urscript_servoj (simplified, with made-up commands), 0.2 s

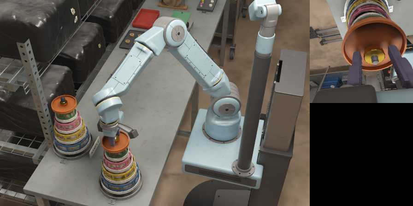R joints -17 29 43 97 -42 74 45, 395 365 258, 0 0 -100, 3 -100 0, 41. Torso joints 515. Base. Camera -85 1289 1382, 24 -70 -68, -95 -30 -3
servoj([-0.2995, 0.5073, 0.7520, 1.6944, -0.7373, 1.2891, 0.7806])
rq_move(109)
set_torso([0.515])
set_base([0.000, 0.000, 0.0000])

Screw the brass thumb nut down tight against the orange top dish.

servoj([-0.2435, 0.5171, 0.8472, 1.7233, -0.7879, 1.2974, 0.3523])
rq_move(107)
set_base([0.000, 0.000, 0.0002])
